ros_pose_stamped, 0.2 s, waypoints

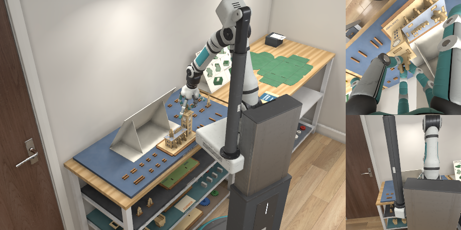R 476 49 226, 18 5 -98, 93 31 19, 14, tips 0 -15 147, 109 -35 133, 9 13 147, -9 12 147, -109 -35 133. Base. Camera -1023 1081 1461, 69 -43 -58, -54 -84 -1
pose: {position: {x: 0.4763, y: 0.0487, z: 0.2256}, orientation: {x: 0.584, y: 0.806, z: 0.075, w: 0.060}}
gripper: {position: 0.0142}
thumb: {thumb_x: 0.0000, thumb_y: -0.0147, thumb_z: 0.1466}
index: {index_x: 0.1088, index_y: -0.0351, index_z: 0.1329}
middle: {middle_x: 0.0090, middle_y: 0.0127, middle_z: 0.1467}
ring: {ring_x: -0.0086, ring_y: 0.0123, ring_z: 0.1471}
little: {little_x: -0.1091, little_y: -0.0353, little_z: 0.1326}
base: {forward: 0.0000, left: 0.0000, turn_left: 0.000}

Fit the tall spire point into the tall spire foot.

pose: {position: {x: 0.4763, y: 0.0481, z: 0.2588}, orientation: {x: 0.584, y: 0.806, z: 0.075, w: 0.059}}
gripper: {position: 0.0110}
thumb: {thumb_x: 0.0000, thumb_y: -0.0127, thumb_z: 0.1466}
index: {index_x: 0.1124, index_y: -0.0362, index_z: 0.1293}
middle: {middle_x: 0.0080, middle_y: 0.0107, middle_z: 0.1467}
ring: {ring_x: -0.0066, ring_y: 0.0103, ring_z: 0.1471}
little: {little_x: -0.1118, little_y: -0.0363, little_z: 0.1297}
